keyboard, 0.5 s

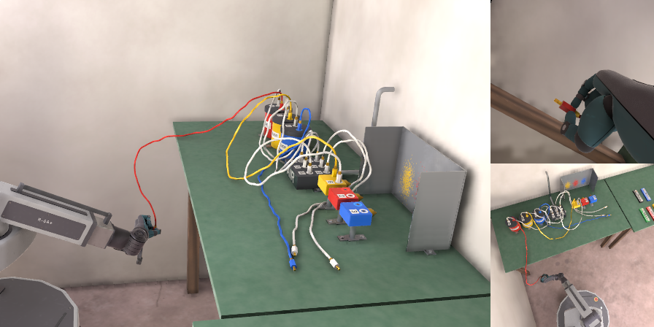R -289 1075 1914, 66 20 72, -74 0 68, 0, tips 19 36 105, 20 57 103, 7 32 70, -8 29 64, -17 31 57. Base. Camera 1518, 2 38 93, 100 -5 0

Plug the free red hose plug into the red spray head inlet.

> r50
